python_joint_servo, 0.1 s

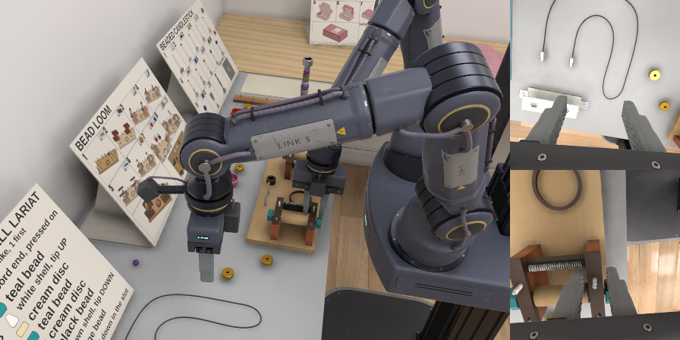R joints -62 48 -15 110 -3 38 142, 302 80 81, 0 0 -100, -100 1 0, 24. L joints 19 20 4 83 -21 73 -4, 462 399 231, 0 -1 -100, 11 -99 1, 59. Torso joints 510. Base. Camera 324 891 813, 11 -78 -62, -98 -18 4
right.servo_j([-1.075, 0.836, -0.271, 1.928, -0.050, 0.665, 2.487])
right.gripper.move(0.024)
left.servo_j([0.336, 0.341, 0.062, 1.453, -0.368, 1.267, -0.074])
left.gripper.move(0.059)
torso.move(0.510)
base.move(0.000, 0.000, 0.000)

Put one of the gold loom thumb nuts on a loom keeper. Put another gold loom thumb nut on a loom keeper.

right.servo_j([-1.069, 0.820, -0.269, 1.927, -0.058, 0.681, 2.469])
right.gripper.move(0.030)
left.servo_j([0.328, 0.344, 0.058, 1.466, -0.368, 1.255, -0.038])
left.gripper.move(0.041)
